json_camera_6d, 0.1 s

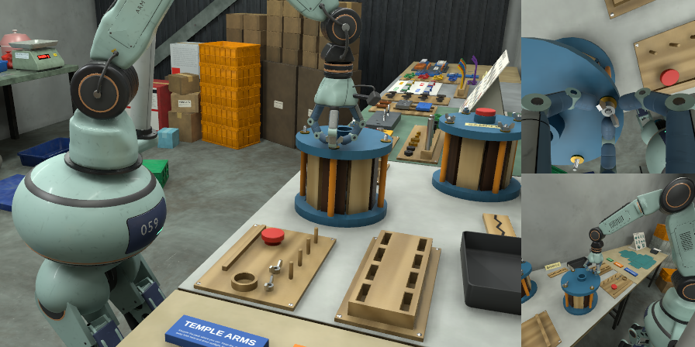R 160 -62 1159, -1 94 33, -95 9 -29, 28, tips 0 -23 132, 20 11 132, -17 10 132. Base. Camera 516, 0 -94 -33
{"arm": {"position": [0.160, -0.062, 1.159], "rotation": [0.306, 0.316, -0.898, -0.952, 0.093, -0.291], "gripper": 0.028, "thumb": [0.000, -0.023, 0.132], "index": [0.020, 0.011, 0.132], "middle": [-0.017, 0.010, 0.132]}, "base": [0.000, 0.000, 0.000]}

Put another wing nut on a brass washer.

{"arm": {"position": [0.160, -0.062, 1.159], "rotation": [0.305, 0.316, -0.898, -0.952, 0.092, -0.291], "gripper": 0.039, "thumb": [0.000, -0.029, 0.133], "index": [0.023, 0.013, 0.133], "middle": [-0.022, 0.013, 0.133]}, "base": [0.000, 0.000, 0.000]}
